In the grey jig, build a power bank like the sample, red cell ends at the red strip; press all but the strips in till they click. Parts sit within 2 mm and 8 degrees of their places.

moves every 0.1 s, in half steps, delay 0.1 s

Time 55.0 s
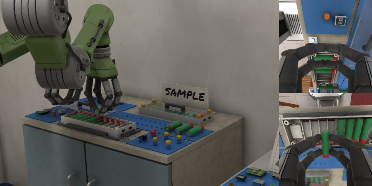C514 R469590569501600500423501564013t518486646i518514646m482514646r482486646e455546495 L439593590513599489564500577000t518508630i518495630m482494630r482506630e379545542

R488516497
Lm500502499
hold
Lt500498499
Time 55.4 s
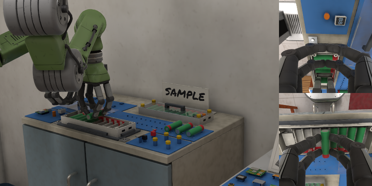C514 R465593569500600500423500564013t518486646i518514646m482514646r482486646e454547494 L439593590513599489564500577000t518508630i518495630m482494630r482506630e379545542

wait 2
R499504498
R499510498
R500512498
R500510498
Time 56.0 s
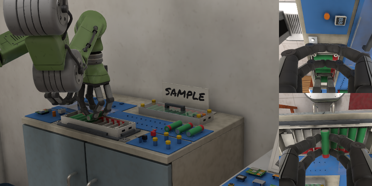C514 R465594569500600500423500564013t518486646i518514646m482514646r482486646e454547494 L439593590513599489564500577000t518507630i518494630m482494630r482506630e379545542

R499508498
R499506498
hold
hold
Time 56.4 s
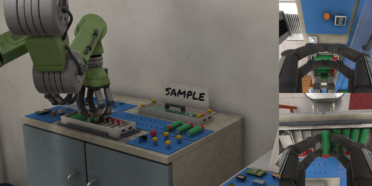C514 R465596569500600500423500564013t518486646i518514646m482514646r482486646e454548494 L439593590513599489564500577000t518507630i518494630m482494630r482506630e379545542

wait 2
Rt500508497i500489496m500489496r500511496 Lr500499499
R499496498t500503499i500496499m500496499r500504499
Rt500499500i500501500m500501500r500499500
R500492498 Lr500498499
R500478498
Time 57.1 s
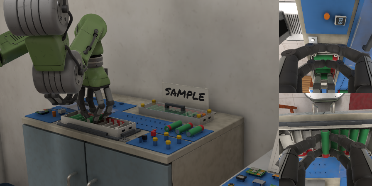C514 R465596569500600500423500564014t518485646i518515647m482515646r482485646e454548494 L439593590513599489564500577000t518507630i518494630m482494630r482507630e379545542

R507466498 L501498496
R537470493 L513498489
R570480484i500501500 L527500476
R594490480m500501500r500499500 L545500460
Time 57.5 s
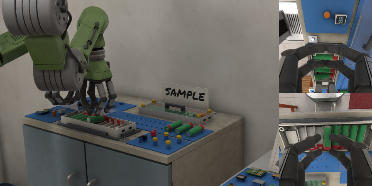C514 R468591568500600500423500564015t518484646i518515646m482515646r482485646e455546494 L440593589513599489564500577000t518507630i518494630m482494630r482507630e379545542

R606498479t500499500 L563500445
R610498480 L573500436
R609500477 L578500433
R608498479 L573500436
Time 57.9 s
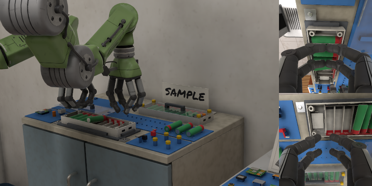C514 R490589564499600500423499564017t518484646i518516646m482516646r482484646e460545495 L453594579513599489564500577000t518507630i518494630m482494630r482507630e382545543

R606500479 L563500443
R597506481 L545504460
R582512483 L527510476r500497499
R552522490 L509508488
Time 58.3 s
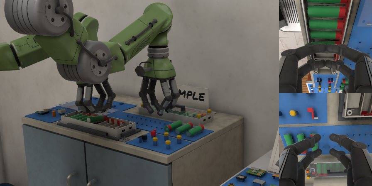C514 R514590560499600500423499564017t518483646i518516646m482516646r482484646e469543499 L467594567513599489564500577000t518507630i518494630m482494630r482507630e389546544

R519526497
R502518499
hold
hold
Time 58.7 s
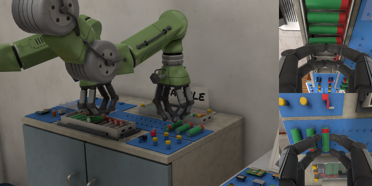C514 R521595558500600500423500564017t518483646i518516646m482516646r482484646e472543500 L469596565513599489564500577000t518507630i518494630m482494630r482506630e390546544

hold
R496508499500498500500 L500506500
R496516499 L500514500
R496520499 L498516500
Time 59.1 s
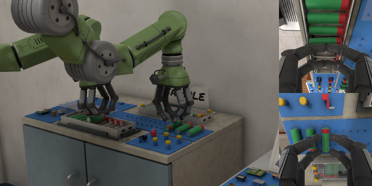C514 R521596558500600500423500564017t518483646i518516646m482516646r482484646e472543500 L469596566513599489564500577000t518507630i518494630m482494630r482506630e390546544

R498518500 L496518499
R498512501 L496514499t500499500
R498508500 L497518497t500497499i500506498m500506497r500494497
L497518497t500494498i500510496m500510494r500490494
